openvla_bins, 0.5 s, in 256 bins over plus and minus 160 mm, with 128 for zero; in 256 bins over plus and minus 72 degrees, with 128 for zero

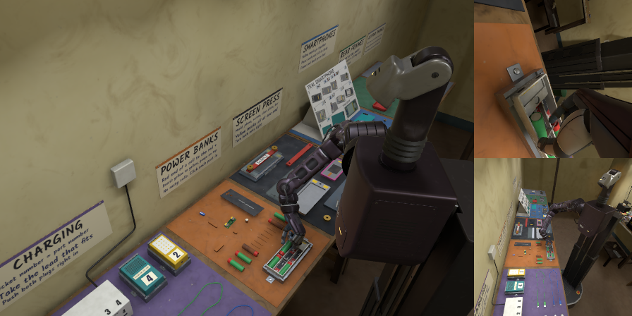R 178 302 1268, -43 88 22, 77 48 -41, 14, tips 13 21 104, 13 58 105, 5 37 60, -8 34 52, -18 33 48. Base. Camera 1885, 2 -79 -62

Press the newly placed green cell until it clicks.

126 124 124 125 178 157 45 128 128 128 128 128 128 128 128 129 128 128 131 128 128 128 128 128 128
